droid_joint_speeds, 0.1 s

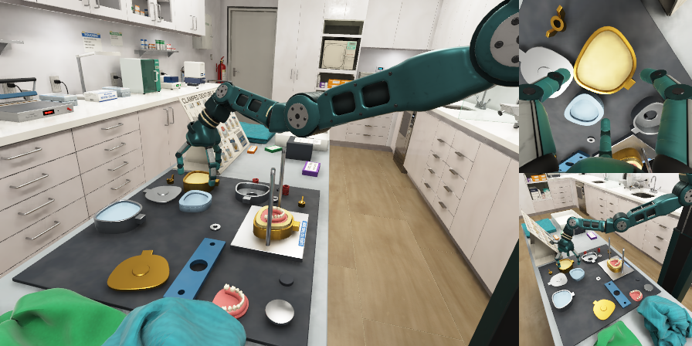R joints 26 59 39 29 -68 131, 677 -230 953, 4 -2 -100, -94 -33 -3, 116, tips 0 -67 153, 57 33 153, -57 33 153. Torso joints 687. Base. Camera 275 485 1287, 27 -88 -38, -95 -32 5

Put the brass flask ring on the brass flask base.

[0.01, -0.02, 0.02, -0.03, 0.13, 0.07, 0.18, 0.000, -0.028, 0.000, 0.023, 0.017, 0.004, -0.023, 0.017, 0.004, 0.000, 0.000, 0.000, 0.00]
